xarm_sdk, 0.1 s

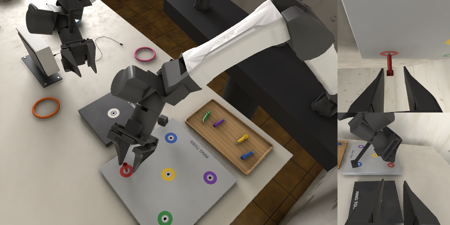R 613 -62 967, 8 93 -36, 99 -5 9, 36. L 622 165 851, 72 39 -58, -49 87 -2, 36. Camera 687 411 1406, -34 -48 -81, -85 53 4
right.set_servo_cartesian([612.6, -61.8, 966.6, 165.5, -68.0, 100.9])
right.set_gripper_position(404)
left.set_servo_cartesian([621.5, 165.4, 851.3, -177.8, 54.8, -148.9])
left.set_gripper_position(403)

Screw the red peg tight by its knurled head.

right.set_servo_cartesian([612.5, -61.8, 966.8, 165.4, -68.0, 100.9])
left.set_servo_cartesian([624.2, 159.3, 852.2, -175.6, 54.5, -137.5])
left.set_gripper_position(127)
